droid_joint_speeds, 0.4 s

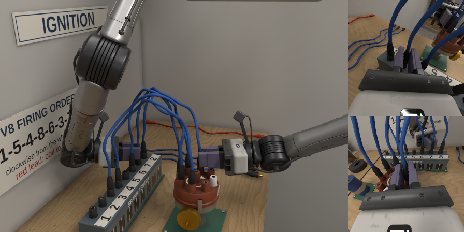R joints -29 21 -68 87 117 -33 33, -125 87 171, -19 98 -8, 98 19 0, 14. L joints -45 8 27 67 106 -103 31, -50 295 126, 39 -92 -9, -92 -39 0, 14. Torso joints 639. Base. Camera -857 -17 560, 91 22 -35, 24 -97 0

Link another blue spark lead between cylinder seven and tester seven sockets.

[0.00, 0.01, -0.01, 0.02, -0.01, 0.01, 0.01, 0.69, 0.01, 0.00, 0.00, -0.02, 0.00, 0.00, -0.01, 0.68, 0.000, 0.000, 0.000, 0.000]
